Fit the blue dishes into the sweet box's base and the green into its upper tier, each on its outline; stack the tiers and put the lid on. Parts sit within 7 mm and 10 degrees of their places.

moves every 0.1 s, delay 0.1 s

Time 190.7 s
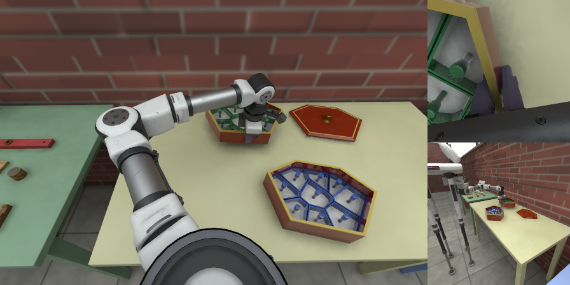C549 R532632369500600508493508401011e451574325 E500550

R499488501
R499490501
hold
R500495500505500500500
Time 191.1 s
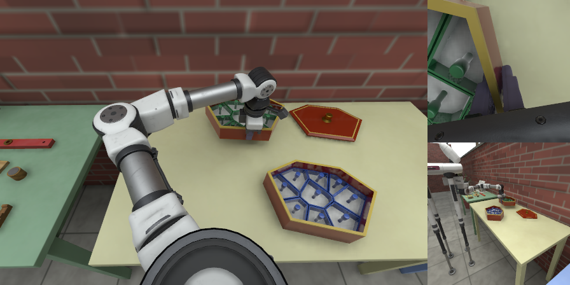C549 R532627369500600508493508401011e451572325 E500550

R500496500
hold
hold
R502487497505500501500
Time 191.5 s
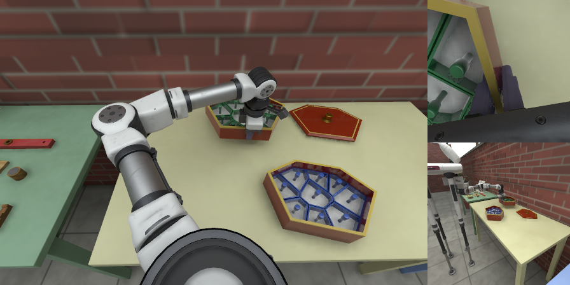C549 R532627369501600509493509401011e450572325 E500550

R506478492505501501500
R513468482e505489502
R519468473504502500500e507490503
R524476465503503500500e511489505
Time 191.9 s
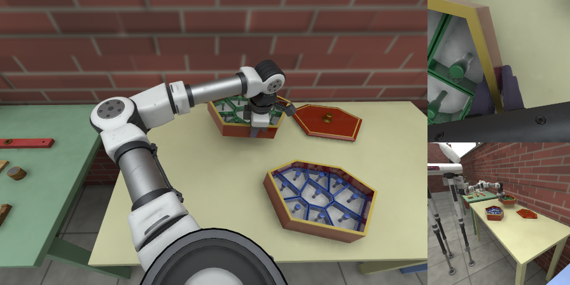C549 R536617362500599511492511401011e452567325 E500550

R527486460503504500500e514490507
R529494457503504500500e515492508
R530496457504503500500e519493510
R529497457503503500500e521492510
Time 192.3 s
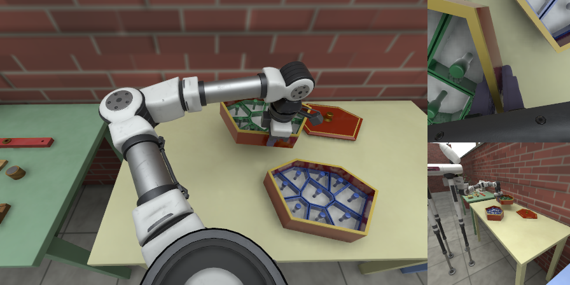C549 R547614346500599511488511401011e458565329 E500550

R529497457503503500500e524492511
R529497458503503500500e527493512
R530496458504503500500e531492513
R530496458504504500500e534490512
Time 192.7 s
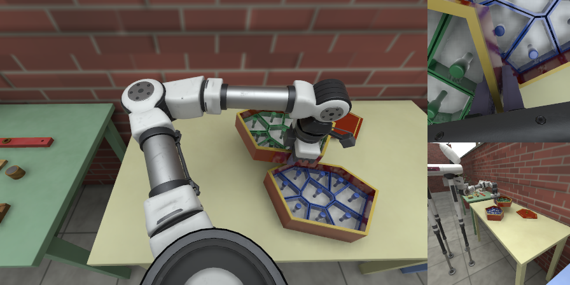C549 R558614331501599510485510402011e466563332 E500550

R529497458503504500500e537490511
R529496458503503500500e540489510
R528496459504503500500e543490508
R526497462504503500500e541490506
